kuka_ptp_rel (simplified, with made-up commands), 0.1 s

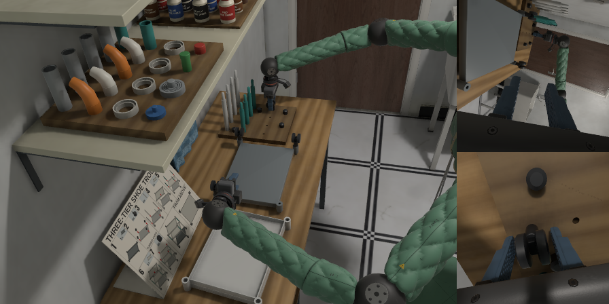R joints 64 48 -78 70 76 -77 22, 900 -468 52, 0 0 -100, -1 100 0, 48. L joints 50 52 -54 84 -42 63 8, 846 269 252, 5 -96 -28, 1 -28 96, 35. Torso joints 780. Base. Camera 446 1259 1298, 29 -70 -65, -95 -30 -10

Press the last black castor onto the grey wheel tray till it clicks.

R: PTP_REL {A1 0.01, A2 -0.05, A3 -0.01, A4 -0.07, A5 0.03, A6 -0.04, A7 -0.03}
